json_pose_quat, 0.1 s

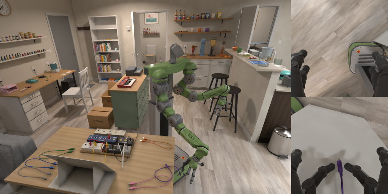R 518 -323 695, -24 -37 -90, 83 -56 0, 126, tips 18 -83 142, 18 82 143, -18 18 146, -18 -18 146. L 363 385 907, 0 0 -100, 0 -100 0, 126, tips 18 74 147, 18 -74 147, -18 -74 147, -18 74 147. Base. Camera 1052 -1076 1775, -73 54 -43, 61 79 -4
{"right": {"position": [0.518, -0.323, 0.695], "rotation": [0.107, 0.859, 0.459, -0.198], "gripper": 0.126, "thumb": [0.018, -0.083, 0.142], "index": [0.018, 0.082, 0.143], "middle": [-0.018, 0.018, 0.146], "ring": [-0.018, -0.018, 0.146]}, "left": {"position": [0.363, 0.385, 0.907], "rotation": [0.000, 1.000, 0.000, -0.001], "gripper": 0.126, "thumb": [0.018, 0.074, 0.147], "index": [0.018, -0.074, 0.147], "middle": [-0.018, -0.074, 0.147], "ring": [-0.018, 0.074, 0.147]}, "base": [0.000, 0.000, 0.000]}

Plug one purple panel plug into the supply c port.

{"right": {"position": [0.517, -0.325, 0.698], "rotation": [0.090, 0.863, 0.463, -0.182], "index": [0.018, 0.083, 0.143], "middle": [-0.018, 0.018, 0.147]}}
